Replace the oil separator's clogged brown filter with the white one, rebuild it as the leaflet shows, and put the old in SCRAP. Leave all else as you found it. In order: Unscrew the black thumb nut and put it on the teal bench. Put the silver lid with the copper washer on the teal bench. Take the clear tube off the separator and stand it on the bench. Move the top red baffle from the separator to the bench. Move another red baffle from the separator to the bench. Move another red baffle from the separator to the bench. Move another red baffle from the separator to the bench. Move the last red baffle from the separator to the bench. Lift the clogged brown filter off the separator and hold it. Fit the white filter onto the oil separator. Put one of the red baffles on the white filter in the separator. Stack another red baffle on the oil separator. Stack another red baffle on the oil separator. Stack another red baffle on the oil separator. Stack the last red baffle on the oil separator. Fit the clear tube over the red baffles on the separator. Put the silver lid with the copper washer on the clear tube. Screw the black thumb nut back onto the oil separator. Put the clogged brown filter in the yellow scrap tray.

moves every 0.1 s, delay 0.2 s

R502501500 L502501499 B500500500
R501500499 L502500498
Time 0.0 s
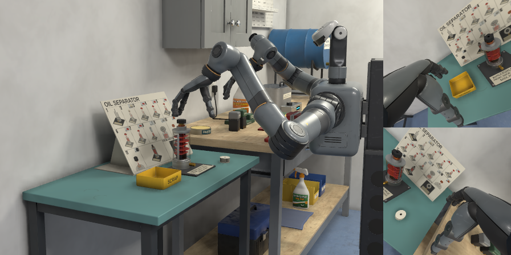C510 R548566785500600500406500535096t517487622i529606624m506607625r482607621e620551844 L500567674500600499594500466096t517513622i529394623m506393625r482393621e570578611

R501497499e495499499 L502497499e497491501
R501493499e496495499 L502493499e497487501
R502489499e496491499 L503489498e497484501
R502485499e496488499 L503486498e497481501
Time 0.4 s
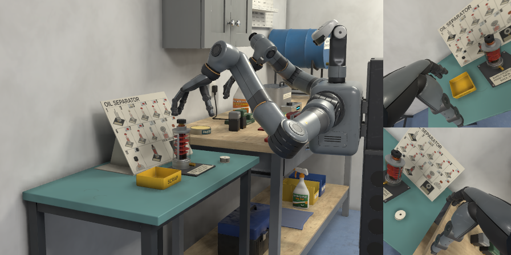C510 R547565785500600500406500535096t517487622i529606624m506607625r482607621e620550844 L500566674500600499594500466096t517513622i529394623m506393625r482393621e569577612

R501482499e495485499 L502482499e496477502
R501479500e495482499 L502479500e496474502
R502476500e496480499 L502477500e496471502
R502475500e496479499 L502476500e495470502
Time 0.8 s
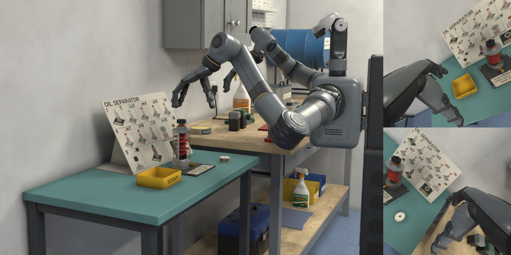C510 R547558785500600500406500535096t517487622i529606624m506607625r482607621e620544844 L500558674500600499594500466096t517513622i529394623m506393625r482393621e569570611

R502477500e496480499 L502477500e495471502
R502478500e496481499 L502478499e496472501
R502481500e496482499 L502481499e497475501
R501479499e496481499 L502480499e496474502
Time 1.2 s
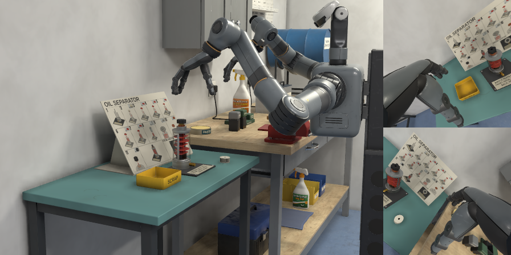C510 R548547785500600500406500535096t517487622i529606624m506607625r482607621e620533844 L501547674500600499594500466096t517513622i529394623m506393625r482393621e569560611

R501480499e495482499 L502481500e496474502
R502478499e495482499 L502478500e496472502
R502478500e496481499 L502478500e496472502
R502478500e496480499 L503478499e496472501
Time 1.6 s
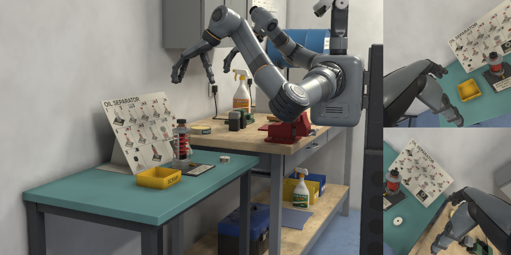C510 R547537785500600500406500535096t517487622i529606624m506607625r482607621e620524844 L500538674500600499594500466096t517513622i529394623m506393625r482393621e569550611

R502480499e496482499 L503481499e497474501
R501481499e495483499 L502482499e496475502
R501480499e495482499 L502480499e496474502
R502478500e496481499 L502479500e496472502
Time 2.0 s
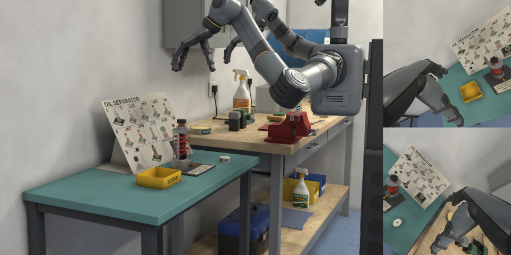C510 R548528785500600500406500535096t517487622i529606624m506607625r482607621e620514844 L501528674500600499594500466096t517513622i529394623m506393625r482393621e569541611

R502478500e496481499 L503479500e496472502
R502478500e496481499 L503478499e496472502
R502479499e495481499 L502478499e496472502
R502479499e495481499 L502479499e496472502
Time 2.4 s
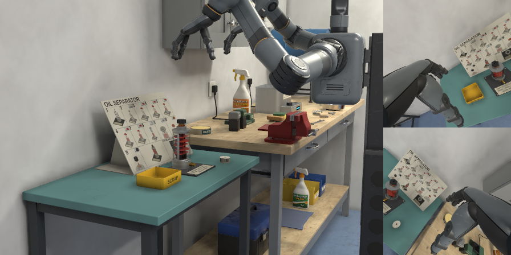C510 R547518785500600500406500535096t517487622i529606623m506607625r482607621e620505844 L500518674500600499594500466096t517513622i529394623m506393625r482393621e569531611

R501479499e496481499 L502480500e496473502
R501479499e496481499 L502480500e496473502
R502479500e495482499 L503479499e496473502
R502478500e495481499 L503479499e496472502
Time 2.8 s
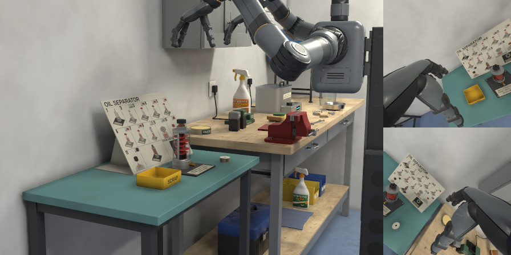C510 R547508785500600500406500535096t517487622i529606624m506607625r482607621e620495844 L500509674500600499594500466096t517513622i529394623m506393625r482393621e569521611

R502479499e495481499 L503479500e496472502
R502478499e495481499 L502479500e496471502
R502478499e495480499 L502478499e495471502
R502478500e496480499 L503479499e496472502
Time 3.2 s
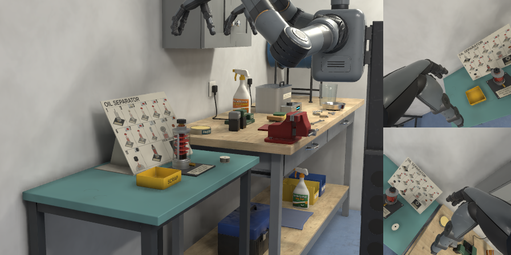C510 R547498785500600500406500535096t517487622i529606624m506607625r482607621e620485844 L500499674500600499594500466096t517513622i529394623m506393625r482393621e569512611

R502479500e496481499 L503480499e496472502
R502482499e496482499 L503482500e496474501
R502485499e495486499 L503485500e496477502
R502488499e495490499 L502489499e496480502
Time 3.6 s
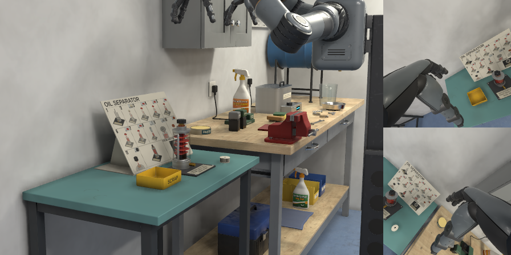C510 R547489785500600500406500535096t517487622i529606624m506607625r482607621e620475844 L500489674500600499594500466096t517513622i529394623m506393625r482393621e569502611

R501493499e495494499 L502493499e496485502
R501497500 Le495489502
hold
hold
